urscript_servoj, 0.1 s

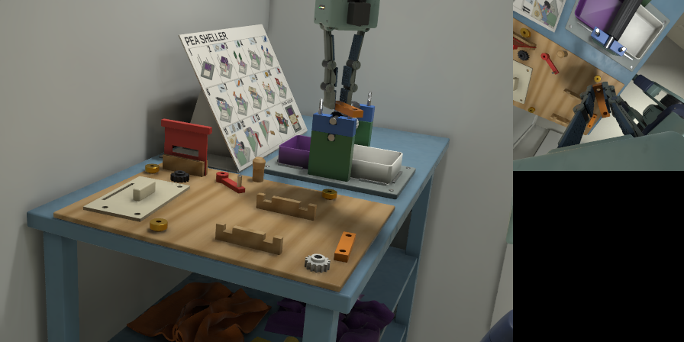R joints 6 9 -5 117 1 54 32, 413 -76 1055, -1 0 -100, -69 -72 0, 19. Torso joints 389. Base. Camera 116 995 1262, 36 -88 -31, -91 -40 6
servoj([0.1118, 0.1563, -0.0926, 2.0468, 0.0206, 0.9476, 0.5523])
rq_move(220)
set_torso([0.389])
set_base([0.000, 0.000, 0.0000])

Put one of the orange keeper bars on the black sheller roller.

servoj([0.2056, 0.2071, -0.1186, 1.9526, 0.0258, 0.9865, 0.2609])
rq_move(255)
set_base([0.000, 0.000, -0.0001])
